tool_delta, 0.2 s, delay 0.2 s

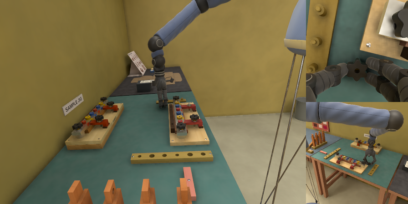R 19 402 1004, 0 100 0, 12 0 -99, 29, tips 0 -26 176, 15 25 178, -15 25 178. Camera 426, -3 36 93, 100 9 0

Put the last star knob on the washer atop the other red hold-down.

R501501483500500499484t500515494i500487496m500488496
